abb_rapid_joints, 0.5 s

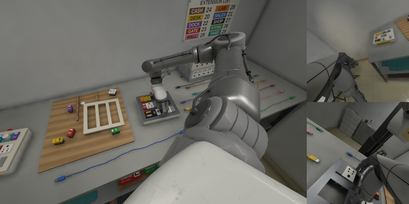R joints 29 89 -50 107 117 -88 -123, 372 -502 69, -1 0 -100, -80 59 0, 75, tips 11 5 134, 25 96 136, 7 96 135, -11 43 71. L joints 35 137 -59 133 103 -20 19, 405 563 309, 0 0 -100, -100 0 0, 104, tips 9 10 133, 25 -112 135, 6 -113 135, -11 -113 131. Torso joints 781. Base. Head -53 46. Camera 99 -62 642, 42 -55 -72, -79 -61 0
T_ROB_R: MoveAbsJ [29.2,88.6,-49.6,107.4,116.9,-88.2,-122.9], vmax, fine, tool0;
T_ROB_R: g_MoveTo 75.3;
T_ROB_R: Set_thumb [11.1,4.8,134.1];
T_ROB_R: Set_index [25.4,96.2,135.8];
T_ROB_R: Set_middle [6.8,96.3,135.2];
T_ROB_R: Set_ring [-10.6,43.0,70.9];
T_ROB_L: MoveAbsJ [35.2,137.4,-59.2,132.6,102.6,-19.5,18.5], vmax, fine, tool0;
T_ROB_L: g_MoveTo 103.7;
T_ROB_L: Set_thumb [8.8,9.9,133.1];
T_ROB_L: Set_index [24.9,-112.5,134.8];
T_ROB_L: Set_middle [6.5,-112.6,135.3];
T_ROB_L: Set_ring [-11.4,-113.2,131.3];
Set_torso [781.4];
Set_base [0.0,0.0,0.0];
Set_head [-52.5,45.9];

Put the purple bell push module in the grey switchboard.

T_ROB_R: MoveAbsJ [28.9,91.1,-47.1,105.1,125.7,-84.8,-114.8], vmax, fine, tool0;
T_ROB_R: g_MoveTo 74.3;
T_ROB_R: Set_thumb [11.0,6.1,134.5];
T_ROB_R: Set_index [25.4,95.9,135.7];
T_ROB_R: Set_middle [6.8,95.9,135.3];
T_ROB_R: Set_ring [-10.6,43.1,70.6];
T_ROB_L: MoveAbsJ [35.4,137.5,-59.2,132.7,102.8,-19.5,18.4], vmax, fine, tool0;
Set_base [0.4,-0.2,0.0];
Set_head [-52.4,45.9];
